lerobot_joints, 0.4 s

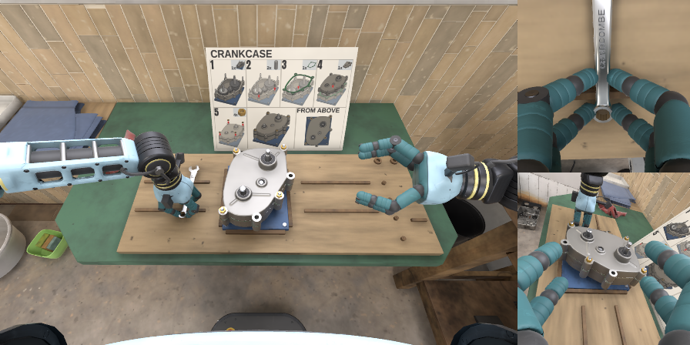R joints 42 103 -66 130 -4 42 140, 365 -190 253, 26 93 -27, 93 -16 34, 70, tips 18 -43 129, 19 43 130, -19 43 129, -19 -43 130. L joints 83 52 -110 112 -104 68 -30, 409 197 34, 0 0 -100, -6 -100 0, 6, tips 19 10 130, 19 -12 131, -19 -15 131, -19 13 131. Torso joints 786. Base. Head 0 55. Camera 125 -1 605, 57 0 -82, 0 -100 0
{"right_j1.pos": 42.0, "right_j2.pos": 103.3, "right_j3.pos": -66.0, "right_j4.pos": 129.6, "right_j5.pos": -4.2, "right_j6.pos": 42.3, "right_j7.pos": 140.3, "right_grip.pos": 62, "right_thumb_x.pos": 18.5, "right_thumb_y.pos": -43.0, "right_thumb_z.pos": 129.3, "right_index_x.pos": 18.6, "right_index_y.pos": 42.9, "right_index_z.pos": 129.6, "right_middle_x.pos": -18.6, "right_middle_y.pos": 43.3, "right_middle_z.pos": 129.5, "right_ring_x.pos": -18.6, "right_ring_y.pos": -42.9, "right_ring_z.pos": 129.6, "left_j1.pos": 83.1, "left_j2.pos": 52.3, "left_j3.pos": -109.7, "left_j4.pos": 112.2, "left_j5.pos": -104.2, "left_j6.pos": 68.4, "left_j7.pos": -29.9, "left_grip.pos": 5, "left_thumb_x.pos": 18.6, "left_thumb_y.pos": 9.9, "left_thumb_z.pos": 130.0, "left_index_x.pos": 18.6, "left_index_y.pos": -12.2, "left_index_z.pos": 130.7, "left_middle_x.pos": -18.6, "left_middle_y.pos": -14.7, "left_middle_z.pos": 130.7, "left_ring_x.pos": -18.6, "left_ring_y.pos": 13.3, "left_ring_z.pos": 130.6, "t1.pos": 786.2, "forward.pos": 0.0, "left.pos": 0.0, "turn_left.pos": 0.0, "pan.pos": 0.0, "tilt.pos": 55.1}

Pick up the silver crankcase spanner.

{"right_j1.pos": 42.1, "right_j2.pos": 103.3, "right_j3.pos": -66.1, "right_j4.pos": 129.7, "right_j5.pos": -4.2, "right_j6.pos": 42.3, "right_j7.pos": 140.3, "right_grip.pos": 62, "right_thumb_x.pos": 18.5, "right_thumb_y.pos": -43.2, "right_thumb_z.pos": 129.9, "right_index_x.pos": 18.6, "right_index_y.pos": 42.9, "right_index_z.pos": 129.7, "right_middle_x.pos": -18.6, "right_middle_y.pos": 42.6, "right_middle_z.pos": 129.8, "right_ring_x.pos": -18.6, "right_ring_y.pos": -42.8, "right_ring_z.pos": 129.6, "left_j1.pos": 84.3, "left_j2.pos": 53.1, "left_j3.pos": -108.9, "left_j4.pos": 113.5, "left_j5.pos": -103.2, "left_j6.pos": 69.8, "left_j7.pos": -29.9, "left_grip.pos": 0, "left_thumb_x.pos": 18.6, "left_thumb_y.pos": -14.3, "left_thumb_z.pos": 115.5, "left_index_x.pos": 18.6, "left_index_y.pos": 25.1, "left_index_z.pos": 104.3, "left_middle_x.pos": -18.6, "left_middle_y.pos": 24.3, "left_middle_z.pos": 103.7, "left_ring_x.pos": -18.6, "left_ring_y.pos": -24.2, "left_ring_z.pos": 105.2, "t1.pos": 786.2, "forward.pos": 0.0, "left.pos": -0.2, "turn_left.pos": 0.0, "pan.pos": 0.1, "tilt.pos": 55.1}
